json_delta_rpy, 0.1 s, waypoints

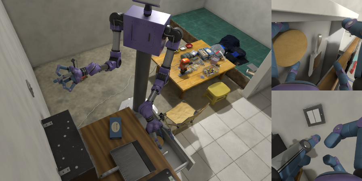R 781 -345 449, 86 -49 10, -17 -48 -86, 14, tips 0 0 179, 34 0 132, 0 34 132, -34 0 132. L 700 434 75, 37 69 -61, -45 72 54, 152, tips 0 88 179, 89 -8 179, 3 -84 180, -88 0 179. Camera 1441 464 1443, -62 -22 -75, -39 92 5

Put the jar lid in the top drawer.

{"right": {"position": {"x": 0.0, "y": -0.3, "z": -0.1}, "thumb": {"thumb_x": 0.0, "thumb_y": -0.6, "thumb_z": -0.4}, "middle": {"middle_x": -0.1, "middle_y": -0.7, "middle_z": 0.1}, "ring": {"ring_x": 0.0, "ring_y": -0.1, "ring_z": 0.5}}, "left": {"position": {"x": 0.4, "y": 0.9, "z": 1.1}, "rotation": {"roll": 0.0, "pitch": -0.1, "yaw": 0.0}, "thumb": {"thumb_x": 0.0, "thumb_y": 0.2, "thumb_z": 0.0}, "index": {"index_x": -2.7, "index_y": -0.5, "index_z": 0.0}, "middle": {"middle_x": 1.1, "middle_y": -0.6, "middle_z": -0.2}, "ring": {"ring_x": -0.4, "ring_y": 0.0, "ring_z": -0.1}}}
